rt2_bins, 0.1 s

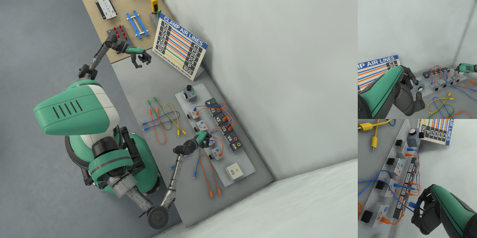R 566 -259 166, 66 -44 -61, 54 84 -1, 0, tips 18 35 106, 19 56 107, 7 45 63, -11 43 55, -22 42 51. L 404 255 324, 8 -70 -71, -97 9 -21, 13, tips 17 -27 107, 18 -66 108, 6 -43 75, -10 -40 66, -22 -39 60. Base. Camera 248 -505 1425, 16 33 -93, 90 -43 0

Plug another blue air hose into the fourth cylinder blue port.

0 135 122 119 121 118 119 255 128 128 128 128 128 128 128 128 128 128 128 128 128 128 128 128 128 128 128 128 128 222 128 128 128 128 128 128 128 128 128 128 128 128 128 128 128 128 128 128
